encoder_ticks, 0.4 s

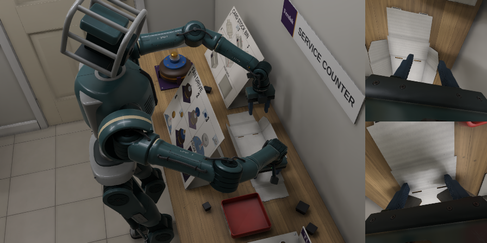R joints 85 36 -113 74 -76 57 -58, 534 -206 876, 0 20 -98, -100 0 0, 80. L joints 95 5 -123 51 -61 66 -55, 587 58 950, 0 -6 -100, 100 -6 0, 56. Torso joints 468. Base. Camera 104 -1014 2153, 10 67 -74, 98 -20 -5
3011,2461,762,2887,1188,2694,1390,80,3126,2101,646,2626,1354,2803,1425,56,468,0,0,2048

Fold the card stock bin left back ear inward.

2999,2458,759,2881,1184,2681,1386,80,3091,2105,673,2550,1384,2800,1406,56,468,0,0,2048
